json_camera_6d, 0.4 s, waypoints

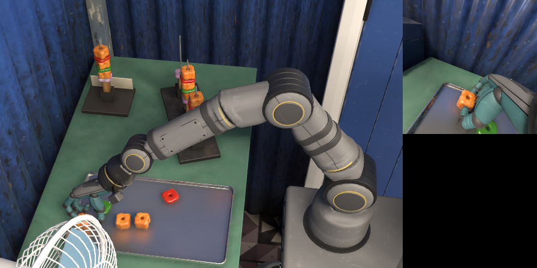R -251 188 1217, -13 90 41, -95 -24 22, 16, tips 14 19 91, 14 59 92, 6 36 62. Base. Camera 1814, 0 -68 -74
{"arm": {"position": [-0.251, 0.188, 1.217], "rotation": [-0.298, 0.362, -0.883, -0.946, -0.237, 0.222], "gripper": 0.016, "thumb": [0.014, 0.019, 0.091], "index": [0.014, 0.059, 0.092], "middle": [0.006, 0.036, 0.062]}, "base": [0.000, 0.000, 0.000]}

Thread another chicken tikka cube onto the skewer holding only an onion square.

{"arm": {"position": [-0.251, 0.189, 1.218], "rotation": [-0.295, 0.363, -0.884, -0.947, -0.234, 0.220], "gripper": 0.013, "thumb": [0.014, 0.020, 0.090], "index": [0.015, 0.054, 0.090], "middle": [0.006, 0.036, 0.060]}, "base": [0.000, 0.000, 0.000]}
